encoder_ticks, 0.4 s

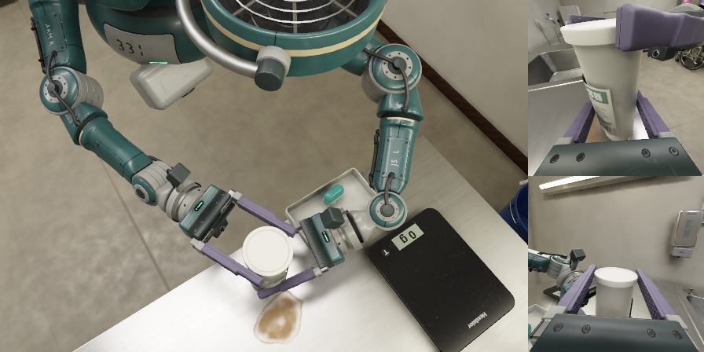R joints 67 -17 -82 47 -138 -14 22, 429 290 182, 36 92 15, 93 -37 0, 73. L joints 67 73 -86 72 -11 54 -99, 435 271 76, 52 -79 -33, -84 -55 1, 62. Torso joints 548. Camera 576 310 736, -43 -9 -90, -21 98 0
2810,1858,1118,2586,483,1888,2293,73,2809,2878,1072,2868,1920,2668,916,62,548

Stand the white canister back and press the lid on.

2801,1862,1130,2594,483,1896,2277,80,2815,2882,1071,2877,1910,2661,924,80,548
